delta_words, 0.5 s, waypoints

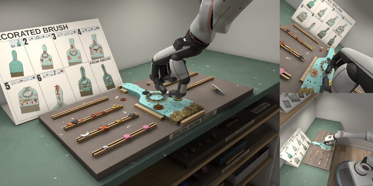R 74 336 720, -1 100 3, -63 -3 77, 4, tips 25 49 154, 26 84 156, 9 64 89, -14 61 80, -31 59 72. Base. Camera 1205, -2 41 91, 100 4 0

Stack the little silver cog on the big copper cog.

R left 31 down 10 near 20 tipaway 0 close 4t501508497i502492497m500500500r500500499l501499501 B500500500
